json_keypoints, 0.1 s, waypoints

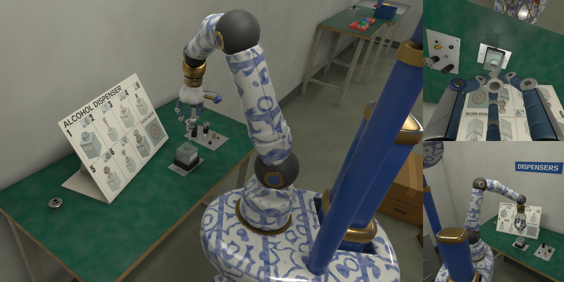R 316 -320 191, 0 0 -100, 70 72 0, 18, tips 0 -15 146, 16 9 146, -15 8 146. Base. Camera 226 635 792, 1 -82 -57, -99 -8 10
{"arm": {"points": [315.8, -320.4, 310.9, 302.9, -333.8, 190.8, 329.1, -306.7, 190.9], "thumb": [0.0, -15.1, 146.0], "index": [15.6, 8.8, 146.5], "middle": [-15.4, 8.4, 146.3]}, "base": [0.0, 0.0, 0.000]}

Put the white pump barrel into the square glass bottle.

{"arm": {"points": [315.5, -321.1, 308.9, 307.9, -328.6, 188.8, 323.9, -311.7, 189.0], "thumb": [0.0, -6.9, 141.8], "index": [2.6, 1.8, 139.5], "middle": [-2.4, 3.3, 139.3]}, "base": [0.7, 0.5, 0.001]}
